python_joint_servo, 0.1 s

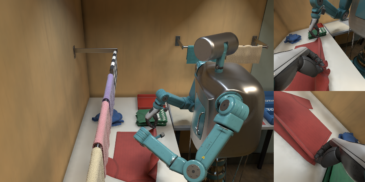R joints 5 19 -18 130 11 -103 26, 349 -198 65, -29 0 -96, 96 0 -29, 0, tips 14 44 123, 22 52 124, 5 55 124. L joints 38 27 -41 99 76 -90 -19, 364 86 96, -44 1 -90, -23 97 12, 0, tips 12 -44 122, 23 -54 125, 4 -55 125. Torso joints 329. Base. Camera 478 1131 986, -1 -89 -45, -100 1 0
right.servo_j([0.092, 0.330, -0.306, 2.269, 0.183, -1.803, 0.459])
right.gripper.move(0.000)
right.move_thumb(0.014, 0.044, 0.123)
right.move_index(0.022, 0.052, 0.124)
right.move_middle(0.005, 0.055, 0.124)
left.servo_j([0.664, 0.467, -0.712, 1.733, 1.325, -1.567, -0.338])
left.gripper.move(0.000)
left.move_thumb(0.012, -0.044, 0.122)
left.move_index(0.023, -0.054, 0.125)
left.move_middle(0.004, -0.055, 0.125)
torso.move(0.329)
base.move(0.000, 0.000, 0.000)

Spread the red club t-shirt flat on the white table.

right.servo_j([0.070, 0.338, -0.306, 2.297, 0.173, -1.792, 0.464])
right.move_thumb(0.019, 0.072, 0.107)
right.move_index(0.019, 0.035, 0.115)
right.move_middle(0.005, 0.045, 0.120)
left.servo_j([0.633, 0.492, -0.709, 1.808, 1.311, -1.555, -0.310])
left.move_thumb(0.019, -0.072, 0.107)
left.move_index(0.019, -0.034, 0.114)
left.move_middle(0.005, -0.045, 0.120)
